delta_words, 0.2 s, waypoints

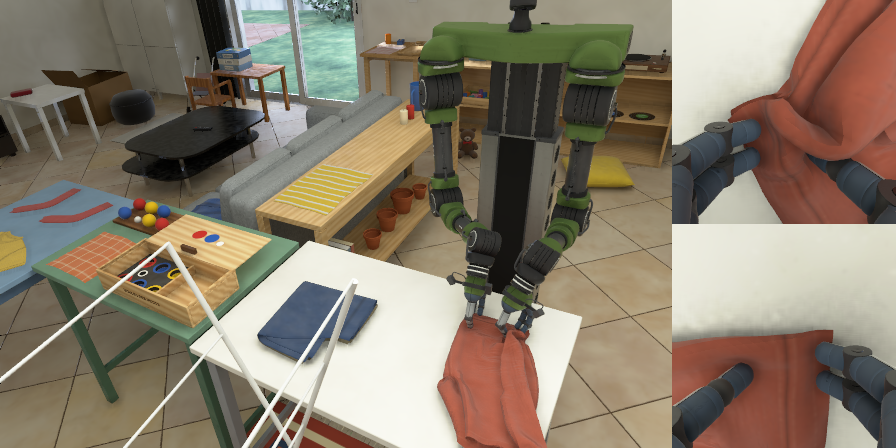R 311 1053 1137, 0 100 -1, 48 0 88, 45, tips 0 -31 145, 12 31 146, -12 31 146. L 410 1051 1071, 1 100 0, -90 0 -43, 33, tips 0 25 145, 12 -25 146, -12 -24 146. Base. Camera 1852, -5 52 85, 100 9 0

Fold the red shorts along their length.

R down 4 away 1 tipaway 1 close 30t500519495i500485497m500485497 L down 3 tipaway 0 open 9t500505500i500496500m500495500 B500500500
